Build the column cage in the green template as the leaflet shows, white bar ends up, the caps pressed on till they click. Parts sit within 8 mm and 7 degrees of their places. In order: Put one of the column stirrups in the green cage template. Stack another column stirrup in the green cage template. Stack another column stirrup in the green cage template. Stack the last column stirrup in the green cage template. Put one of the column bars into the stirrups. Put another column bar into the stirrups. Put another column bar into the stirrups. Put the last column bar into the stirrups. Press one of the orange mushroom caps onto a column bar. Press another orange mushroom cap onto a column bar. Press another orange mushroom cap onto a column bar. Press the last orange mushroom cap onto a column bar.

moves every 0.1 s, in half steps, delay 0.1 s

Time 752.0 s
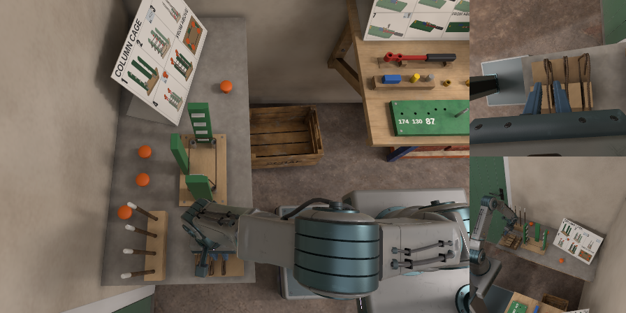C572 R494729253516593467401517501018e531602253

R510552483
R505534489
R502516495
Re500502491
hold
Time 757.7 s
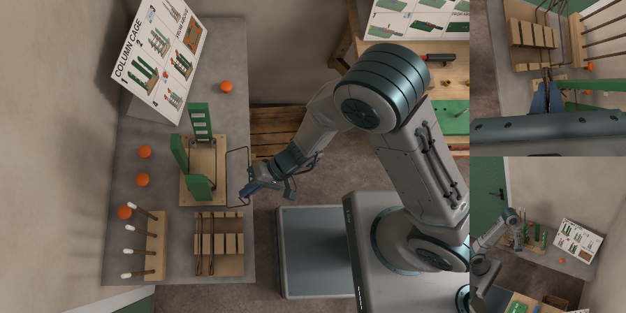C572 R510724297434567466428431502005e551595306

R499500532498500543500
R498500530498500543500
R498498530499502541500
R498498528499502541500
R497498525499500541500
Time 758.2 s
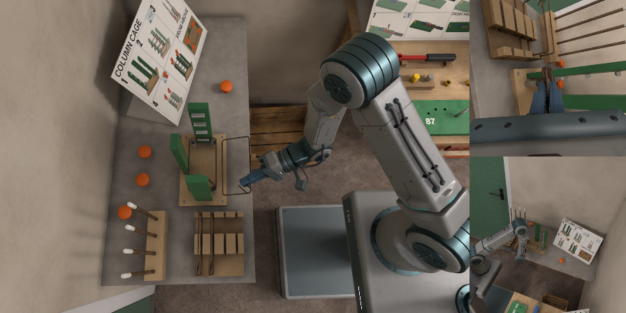C572 R509724305415540466457410502005e552611323

R499498526499500541500
R499498522500500535500
R502498516499500526500
R500498509
R501500503500500504500
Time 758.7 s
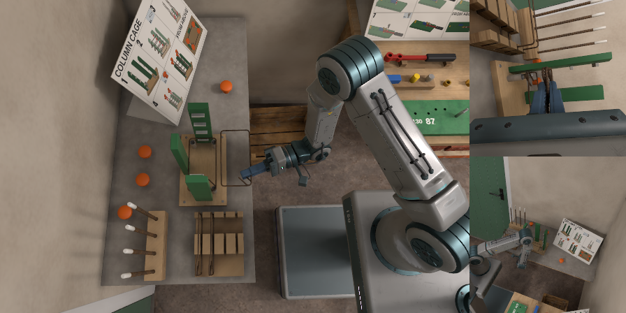C572 R509724310407514466485401503005e556627335

R500500500
hold
hold
R480500500
R461502500
R441504500
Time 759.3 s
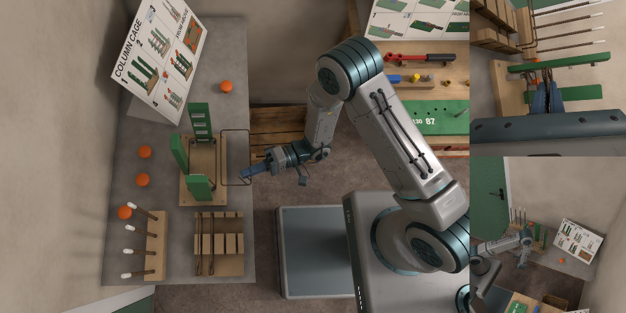C572 R508724310407513466485401503005e555628336

R435504499500502500500
R432502500
R433504498
R436506500
R445508499
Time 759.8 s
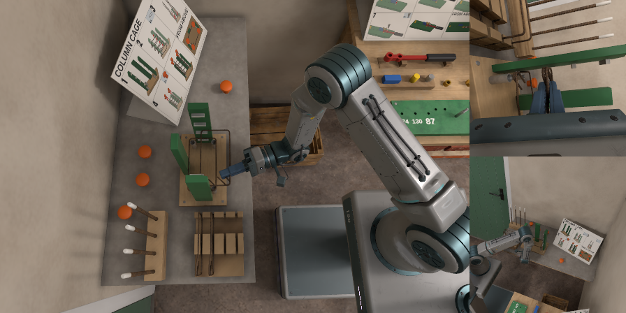C572 R494725310407513467485401503005e550629332

R460506502
R474506499
R487504501
hold
hold
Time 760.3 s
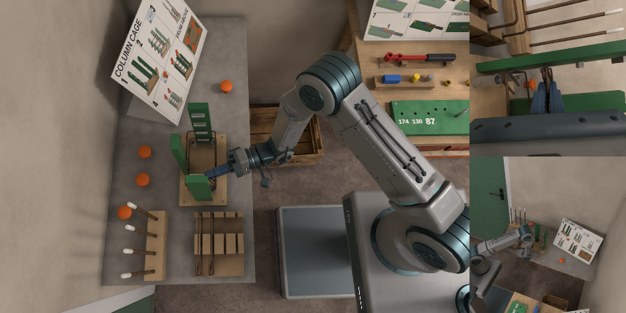C572 R483727310407513467486401503005e546631329

R499502502498500499513
hold
R500502500
hold
R504500500
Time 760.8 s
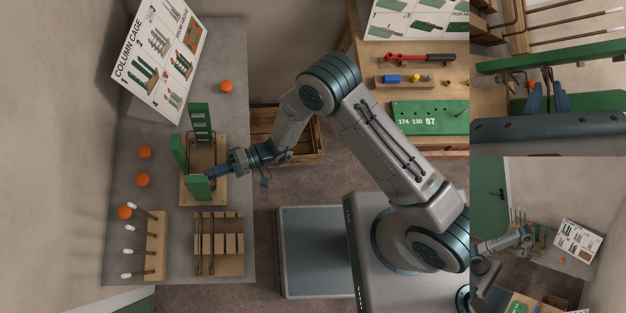C572 R483727310407513467485401503018e546631330

R523498508
R547494517
R577488524502500496500
R589486523501500492500
R573488504501498478500
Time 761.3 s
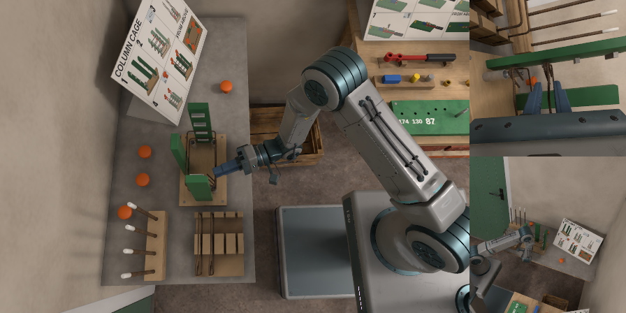C572 R491726313407514467484401503018e550629332

R545490483500498467500
R523490469500498461500
R517492466500500461500
R516494465500500461500
R516494465500498461500
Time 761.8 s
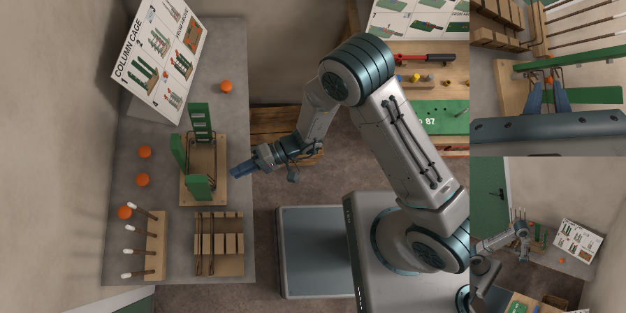C572 R503723310412534466463407503018e552613325

R516492465500498461500
R517492466501498459500
R514492465501500459500
R509494460501500459500
R503496455500500461500
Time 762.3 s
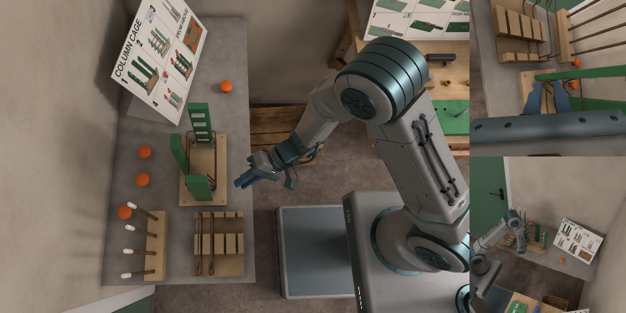C572 R507721302429562466433425502018e553596308

R495498452502498461500
R488500449502498461500
R481500445500498461500
R474502440500500461500
R467504437501500459500
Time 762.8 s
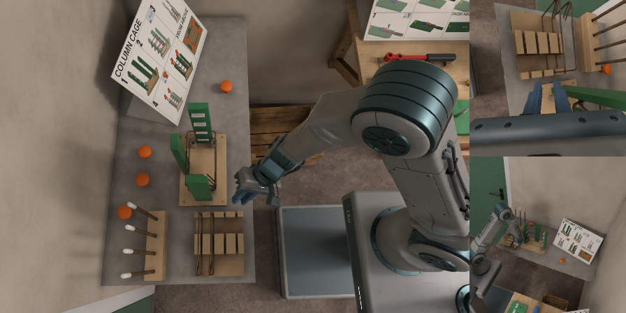C572 R506721290454582466412452502018e552587293

R460508429501500459500
R454510427500502461500
R453512424500502461500
R452510426500500461500
R451510425501500459500
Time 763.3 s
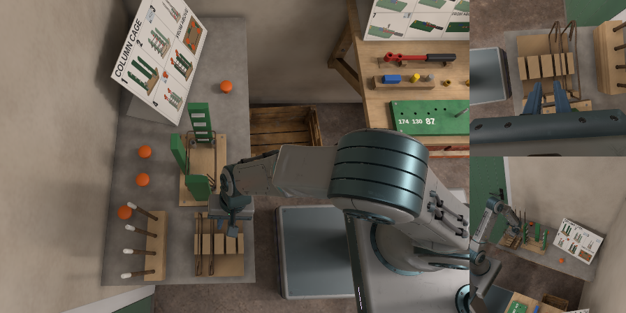C572 R495722272487593466401487502018e541591271

R453508428502502461500
R463506441501502470500
R472504459501500478500
R486502478499500488500
R495500491500500496500
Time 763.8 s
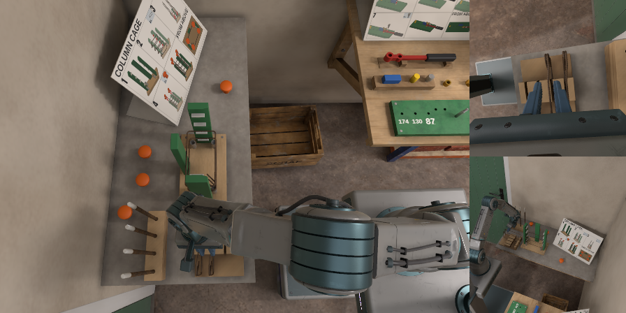C572 R485724256515593468401516501018e530603254

hold
hold
hold
R505520494499500502500
R510542487498500504500
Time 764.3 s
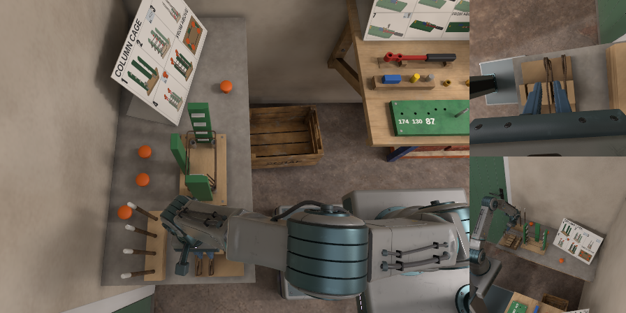C572 R484724255517593468402518501018e530604253

R514560480
R513562477501500503500
R512556479
R507544484
R504526491
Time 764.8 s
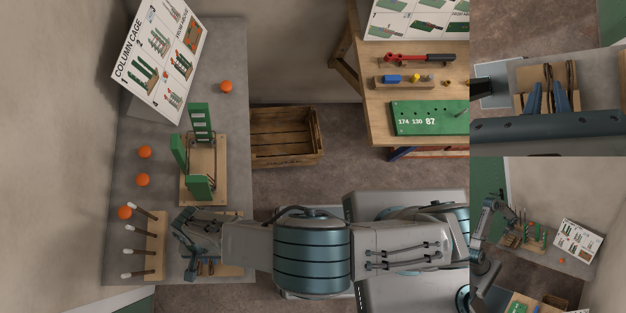C572 R487736251515593468401516501018e526610252

hold
hold
hold
hold
R500500500500500500482
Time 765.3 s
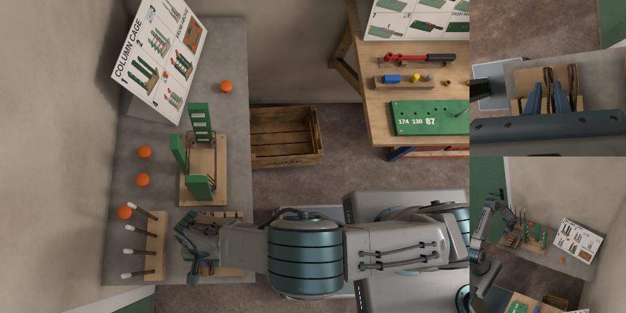C572 R487740249515593468401516501018e525612252

hold
hold
hold
R499486502
R501460503
R503426503499498502500
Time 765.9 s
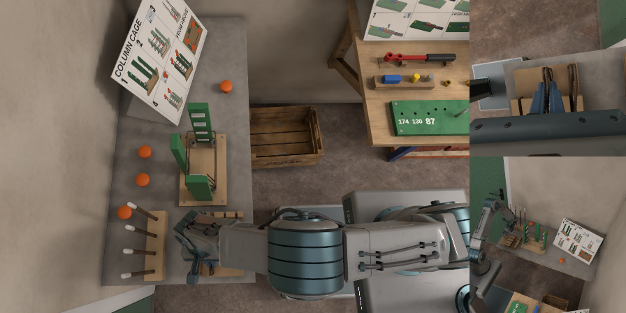C572 R487740249515593468401516501005e525611252

R506400505498498504500
R518402523493500510500
R540428551486504520500e559426555
R558456577481506529500e557436587
R564470586478506534500e556448604
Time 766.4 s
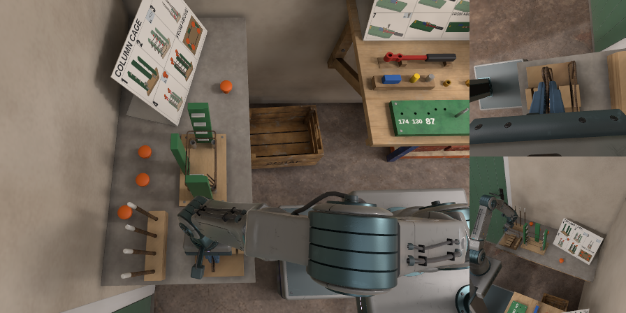C572 R491720254507593463400508501005e537595257

R562472585478506534500
R561474583480506535500
R558476581481506537500
R552480579483506538500
R541482574489506539500
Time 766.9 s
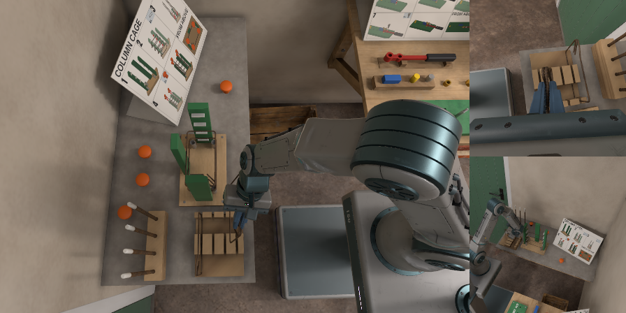C572 R507713275478582448403479508005e551585282

R532486565493506541500
R520488557499506541500
R512494551502506540500
R502496545506506540500
R494500537508506541500
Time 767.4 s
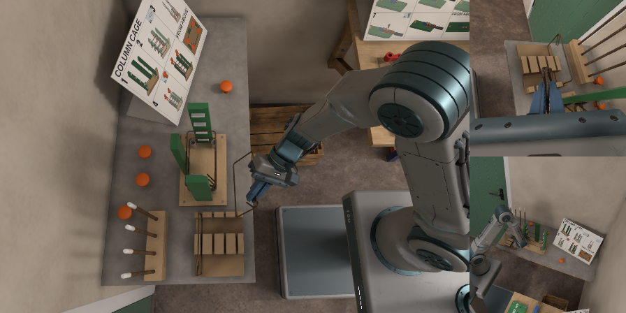C572 R514709291449566446416447515005e559586300

R491500533510506540500
R490500531512508541500
R488500532512508541500
R489500530512508541500
R490500533510508540500
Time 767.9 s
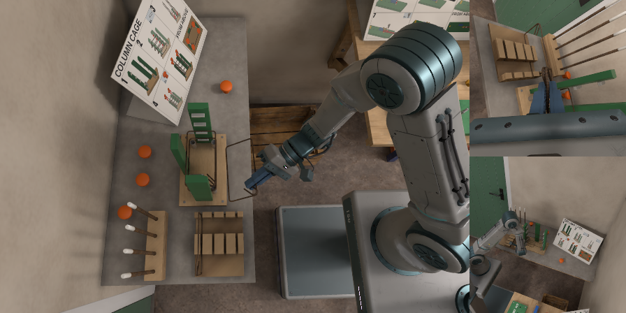C572 R512709298427551454438423513005e560593313

R490498531510508540500
R490498531512508541500
R490498531512508541500
R494498528510506535500
R496498523507504527500
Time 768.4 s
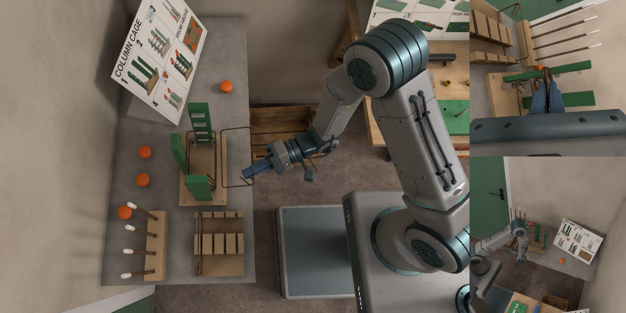C572 R509709307410524464472404506005e560607326

R497498512505504518500
hold
R500500500501500503500
hold
hold
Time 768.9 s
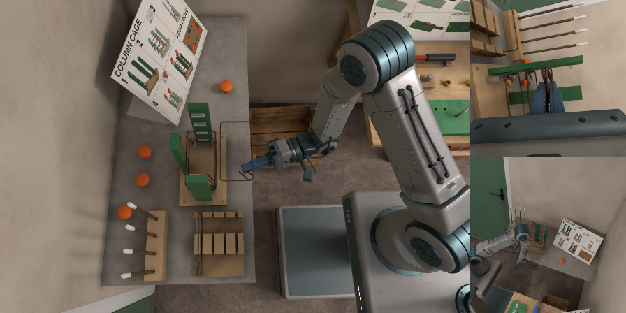C572 R509709310406513467485401503005e561613331

R480500500
R460502502
R441502500
R436502500
R433502498
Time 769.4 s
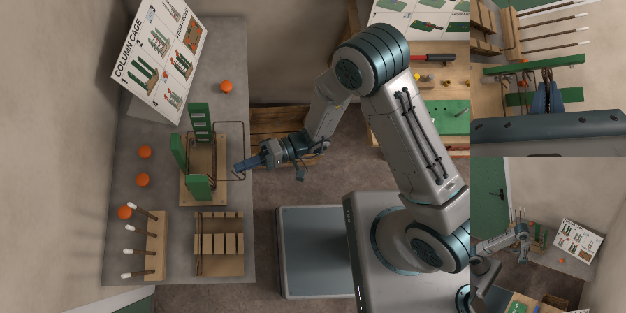C572 R502710310407513466485401503005e558614330

R432504500
R436506500
R445508501
R459508499
R474506499
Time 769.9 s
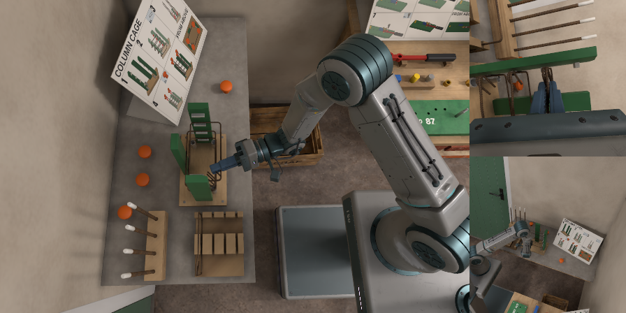C572 R486711310407513466485401503005e552616326

R489504500
hold
hold
R497504501498500499513
hold
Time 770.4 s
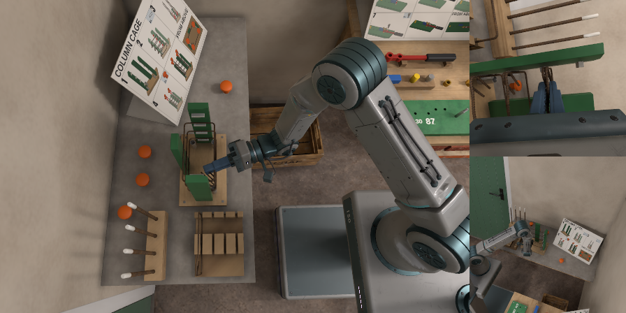C572 R483711310407512467486401503005e550617326

hold
hold
R514496502
R534494511
R563492520501500498500
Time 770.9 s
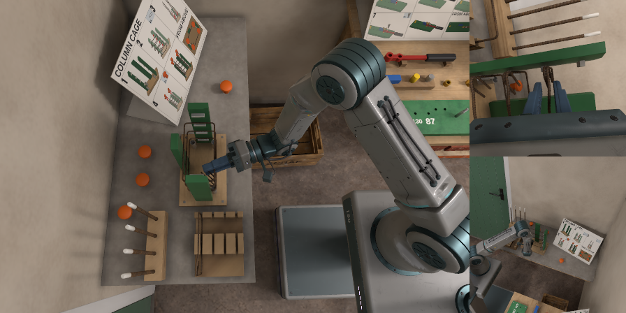C572 R483712310407512466486401503018e550617326

R588490524501500494500
R582492513501500483500
R554496492500498471500
R523502469501498463500
R509506460500498461500
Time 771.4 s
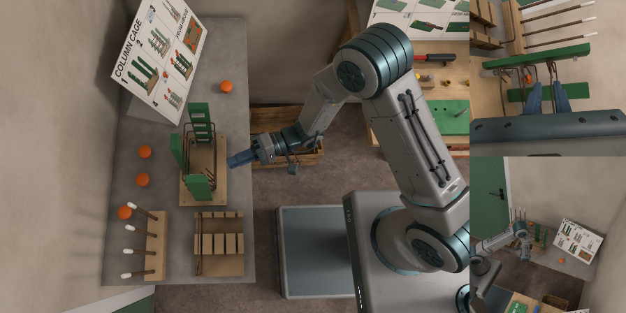C572 R500710314408522467475403503018e558609326

R507506459501500459500
R508504462501500459500
R509504460501498459500
R509504460500498461500
R508504462502500461500
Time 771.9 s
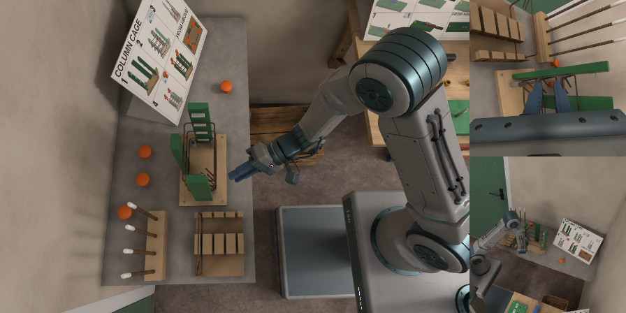C572 R502711304422552466444417503018e557593310

R509502460503500460500
R509504460501498459500
R506504459501498459500
R497506457500500461500
R487508450500500461500
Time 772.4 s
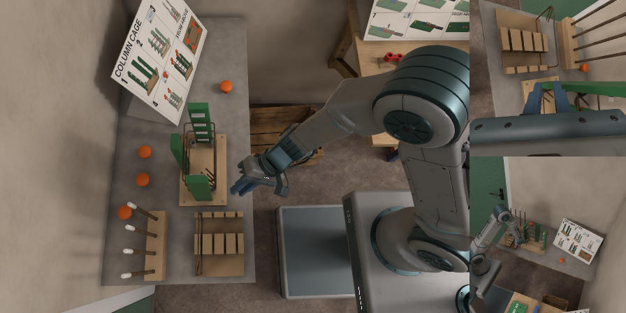C572 R504712294444576466419441502018e559584295

R478512446500500461500
R469516442501500459500
R460518438501500459500
R454522433501500459500
R444524429502500461500
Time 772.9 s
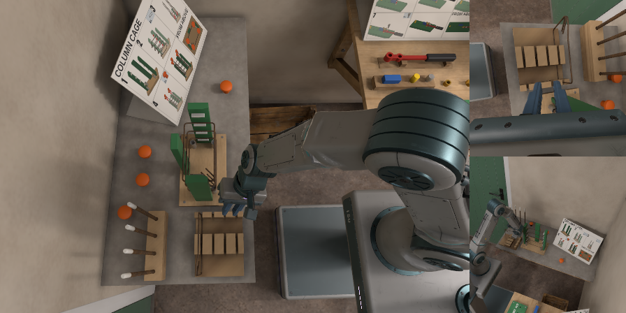C572 R498715280473590466404472501018e551584280

R436526427502500461500
R430526427502502461500
R428528426499502462500
R437524434500502467500
R452518450500500476500
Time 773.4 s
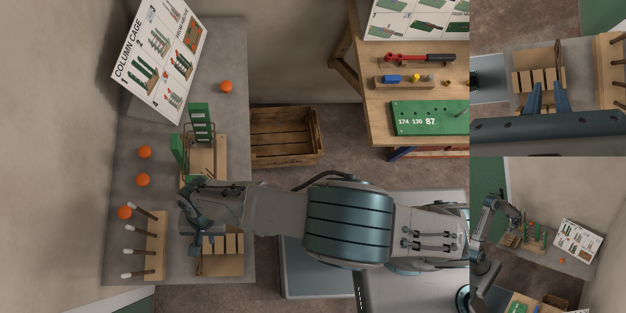C572 R482721262505594467400505501018e533599260

R470510469500500485500
R487504485
hold
hold
hold
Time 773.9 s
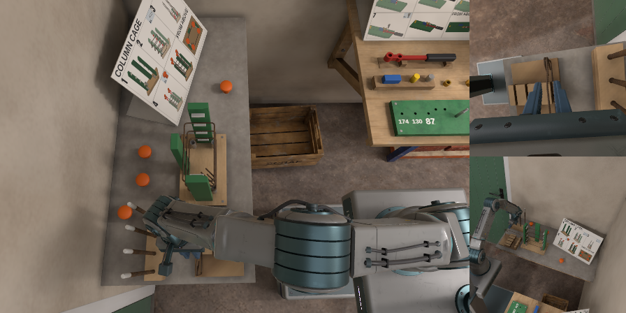C572 R475724254517593468402518501018e527608254

hold
R505520494
R510542487499500502500
R514560480499500502500
R512564479
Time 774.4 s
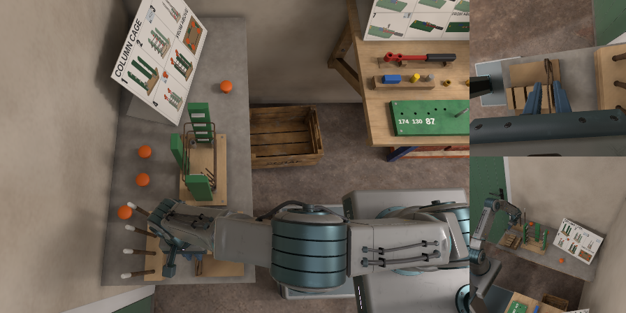C572 R476728253516593467402518501018e526610254

R510556478501500503500
R508546482
R504524491
hold
hold
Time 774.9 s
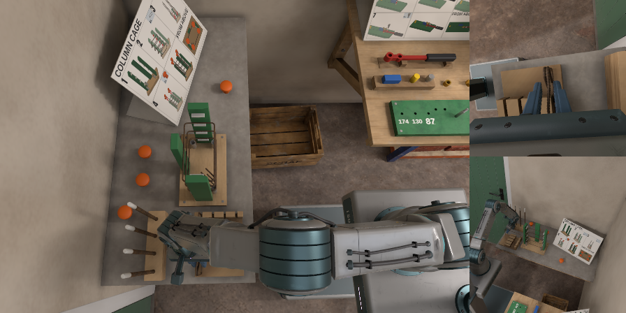C572 R478740249515593468401516501018e522616253

R500500500
hold
R500500500500500500482
hold
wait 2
R500484500
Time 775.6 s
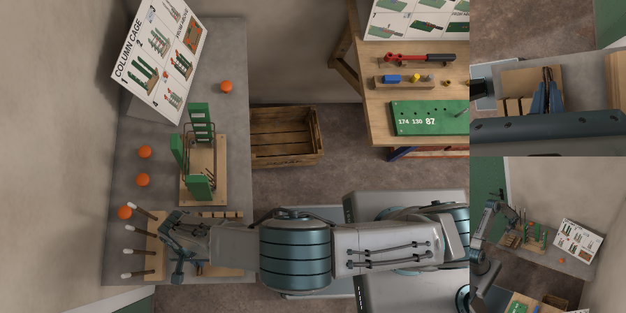C572 R479740249515593468401516501005e522616253

R500460500
R501426503499500502500
R506402505
R524402520493502510500e553420513
R554428542486504520500
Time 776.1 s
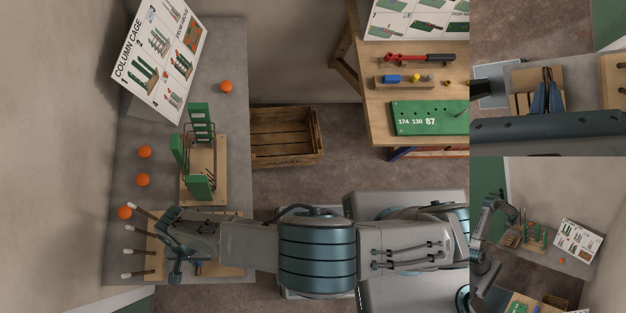C572 R479725250514593467401515501005e528607253

R576456561480506530500
R585468569478506534500
R583472568478506534500
R581474568480506535500
R577474568482504536500
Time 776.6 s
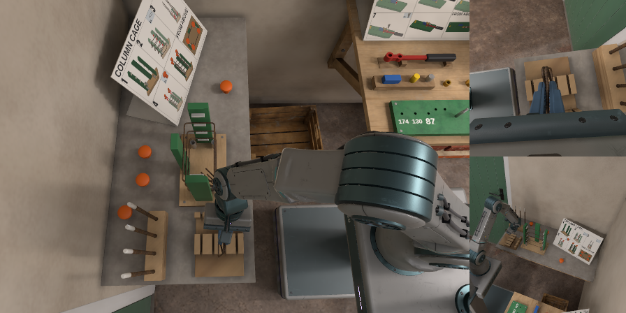C572 R498714265487586451401488506005e544588272

R568474568485504537500
R556474565489504539500
R543476561493506541500
R531476558496506542500
R518478552501506542500
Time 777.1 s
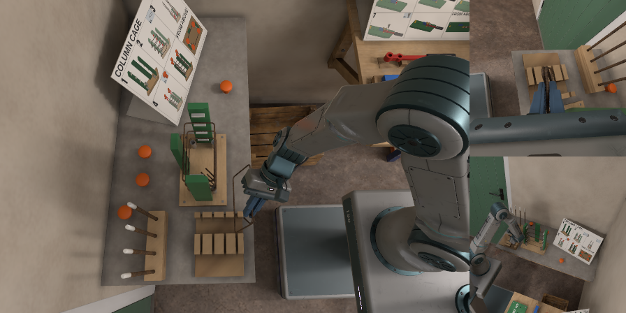C572 R512708281457571444411457514005e558583292

R506480549505504542500
R497482545509506539500
R491480544510506540500
R488480541512508541500
R488480541512508541500
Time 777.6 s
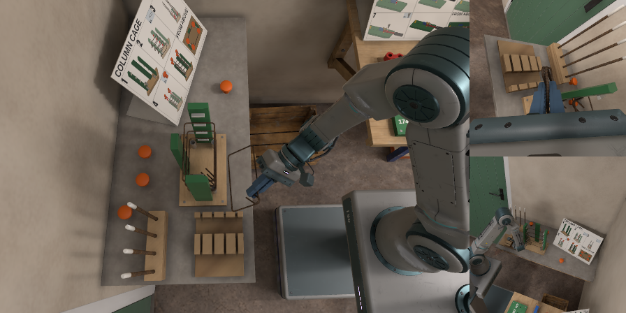C572 R513703293432555451432428514005e564585303

R488480541510508540500
R490478542510508540500
R490478542512508541500
R490478542512508541500
R490478542510508540500
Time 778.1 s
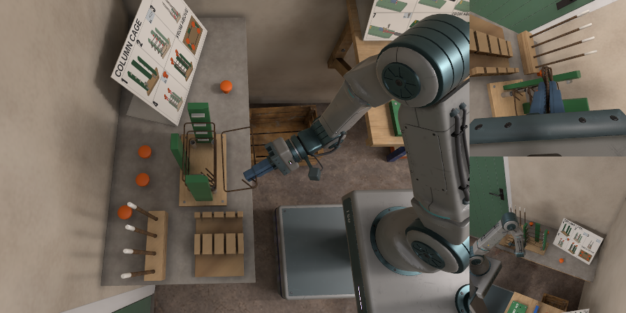C572 R510698303414532461462408509005e566590313

R492480536510506535500
R496484529507504527500
R497490516505504518500
R499496508502502510500
hold
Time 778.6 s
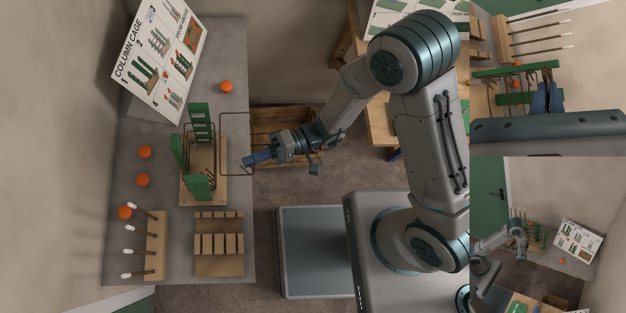C572 R509694310407513467485401503005e566598322

hold
hold
R480500500
R461500500
R443500500
R436502502
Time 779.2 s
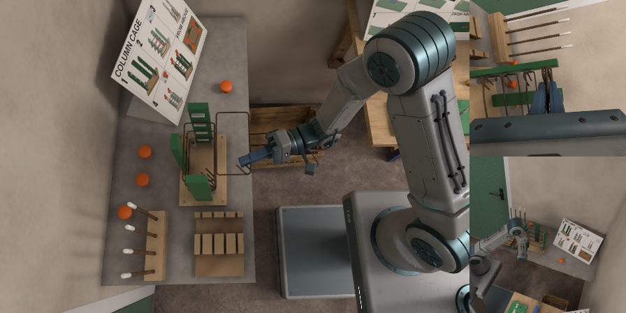C572 R505694310407512466486401503005e565599322

R432502500
R432506500
R437506498
R445508499
R461508500
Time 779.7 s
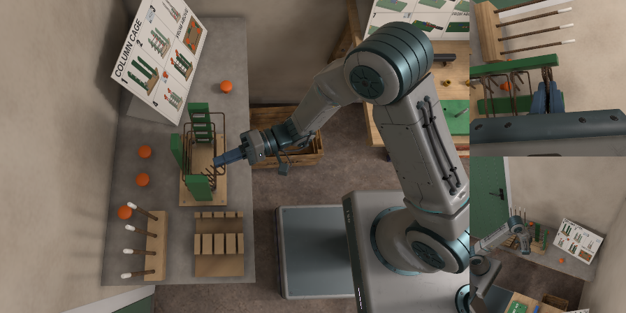C572 R490695310407512466486401503005e558601319

R473508501
R487504501
hold
hold
R499502502499500497531
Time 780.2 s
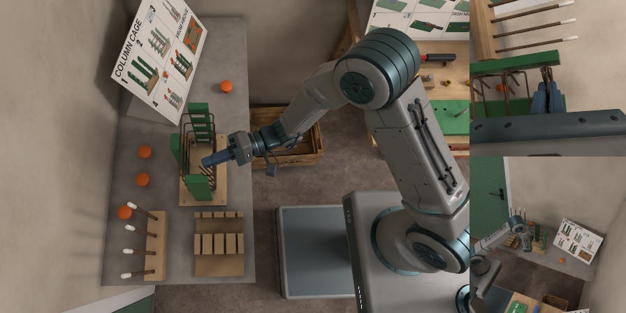C572 R483696310407512466486401503005e555603319

hold
hold
R501500498
R514498504
R538494513
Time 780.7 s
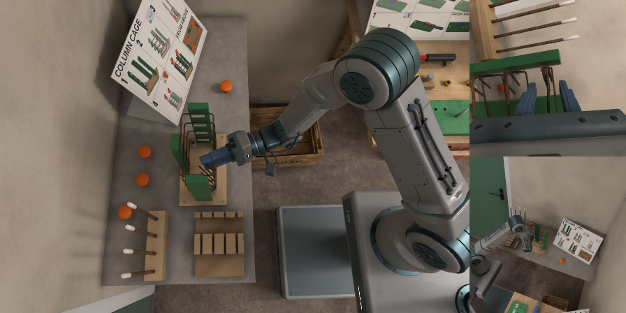C572 R483697310407513466485401503036e555603319

R562488519502502496500
R575482519503502488500
R557480504505502478500
R522480486508504468500
R492480470508504462500
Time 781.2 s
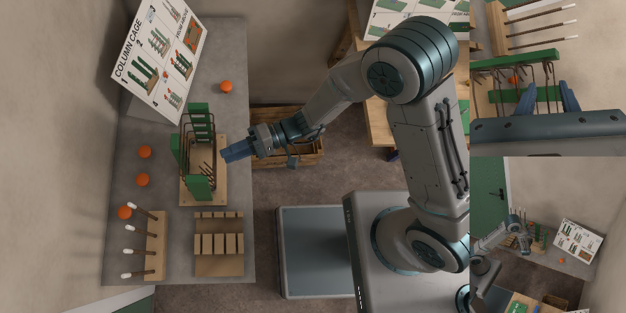C572 R496693314408523468475403501036e562595317

R482482463510506458500
R483482464510506458500
R485482465510506458500
R484480467510504458500
R484480467510504458500
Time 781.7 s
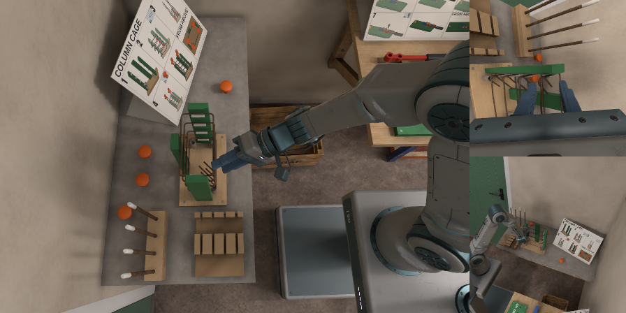C572 R492688305421556476443418496036e569578295

R486478467510506458500
R486478467510506458500
R485478469509506460500e508484438
R485478469509506460500e493490433
R486478467509506460500e484496433
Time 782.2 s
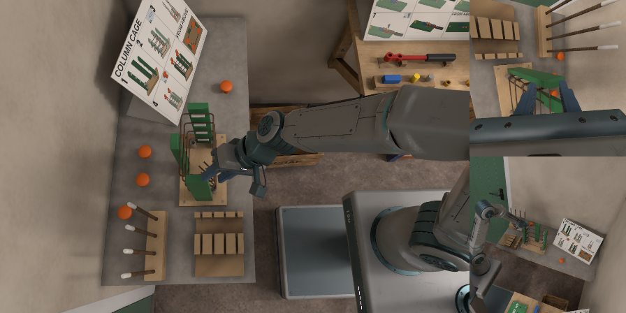C572 R489683297444581484419442494036e575571279

R489478466509506460500
R490478469509508460500
R490478469510508458500
R490476469510506458500
R492476470510506458500
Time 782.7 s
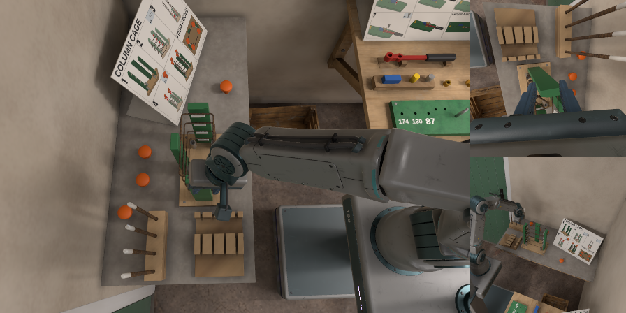C572 R486677288474596493404474495036e570571264

R493476473508506462500
R493480477507506470500
R494488484505504480500
hold
R501500498
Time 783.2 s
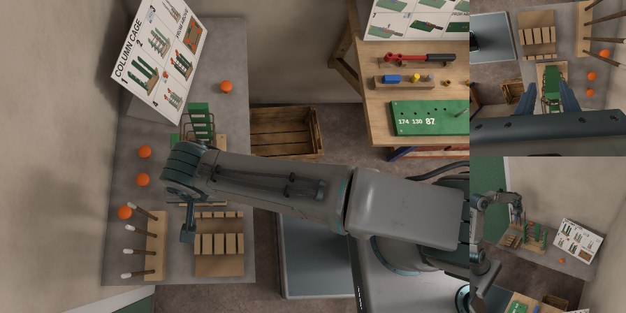C572 R484672283499600500400499498036e561576257

hold
hold
hold
B507500500
R500500500501500498500 B521500500
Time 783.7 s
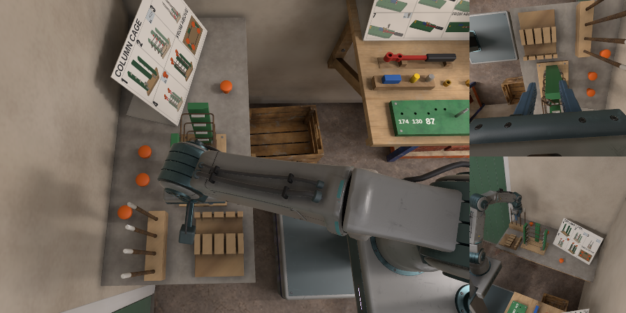C572 R484672282500600500400500498036e560576257

B538500500
B551500500
B559500501
B561500501
B558500501
